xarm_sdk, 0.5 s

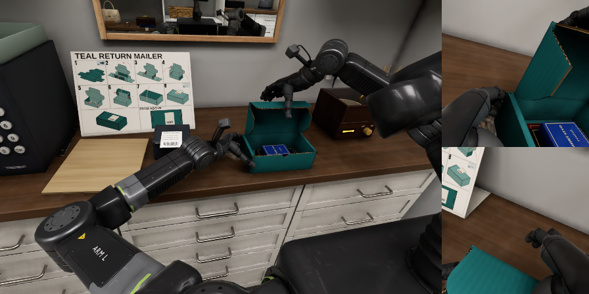R 594 -77 170, -10 35 -93, 100 4 -9, 96, tips 12 -36 106, 21 130 107, 4 130 108, -13 131 105, -31 125 84. L 548 6 44, -4 -87 -50, -100 5 0, 96, tips 14 21 118, 21 -118 116, 4 -117 119, -13 -112 119, -28 -108 99. Base. Camera -16 250 485, 79 -21 -58, -22 -97 6
right.set_servo_cartesian([594.4, -77.1, 169.5, -174.7, -20.8, 90.6])
right.set_gripper_position(850)
right.move_thumb(11.6, -36.0, 106.3)
right.move_index(20.8, 129.7, 107.3)
right.move_middle(3.8, 130.4, 107.9)
right.move_ring(-12.6, 130.8, 104.7)
right.move_little(-30.6, 124.9, 83.5)
left.set_servo_cartesian([547.7, 6.3, 44.2, 179.8, -60.2, -92.7])
left.set_gripper_position(850)
left.move_thumb(14.2, 20.6, 118.0)
left.move_index(21.4, -118.1, 116.5)
left.move_middle(3.8, -116.8, 118.9)
left.move_ring(-12.6, -111.9, 118.8)
left.move_little(-27.8, -108.4, 99.2)
base.move(0.0, 0.0, 0.0)

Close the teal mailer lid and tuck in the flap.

right.set_servo_cartesian([610.2, -81.6, 134.6, -190.1, -10.0, 94.6])
right.move_thumb(13.0, -34.9, 106.3)
right.move_index(20.8, 129.2, 107.6)
right.move_middle(3.8, 130.4, 107.7)
right.move_ring(-12.6, 130.9, 104.6)
right.move_little(-30.7, 125.4, 82.9)
left.set_servo_cartesian([546.8, 4.7, 43.9, 179.5, -60.2, -92.7])
left.move_thumb(14.2, 11.6, 121.0)
left.move_index(21.4, -110.1, 120.4)
left.move_middle(3.7, -112.2, 120.1)
left.move_ring(-12.6, -110.7, 119.3)
base.move(0.0, -0.1, 0.0)
